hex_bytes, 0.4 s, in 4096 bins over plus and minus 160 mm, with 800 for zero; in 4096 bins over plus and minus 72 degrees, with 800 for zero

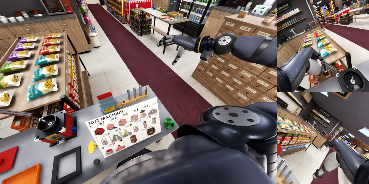R 149 259 457, -45 82 35, -64 -57 51, 96, tips 15 -15 122, 21 108 123, 4 108 124, -13 109 121, -28 107 101. L -656 370 185, 15 93 34, 40 25 -88, 2, tips 15 -36 124, 16 -59 125, 7 -45 63, -10 -43 56, -22 -42 51. Base. Head -27 52. Camera 736, 0 79 61, 100 0 0

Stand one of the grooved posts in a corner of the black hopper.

8008008008008008000008008008008008008008008008008008008008008008006F38C6AA78128047E5FFF800800800800800800800800800800800800800800800800800800800800
